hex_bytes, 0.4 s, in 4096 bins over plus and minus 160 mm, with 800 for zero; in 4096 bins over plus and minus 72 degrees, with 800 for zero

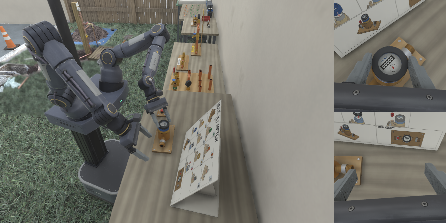R -90 635 515, 61 79 -2, -3 0 -100, 110. L -28 702 721, 38 72 -59, -84 0 -54, 58. Base. Camera 1673, -1 66 76, 100 1 0

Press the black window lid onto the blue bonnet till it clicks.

8018008088008008000007AD804852800800800959800800800
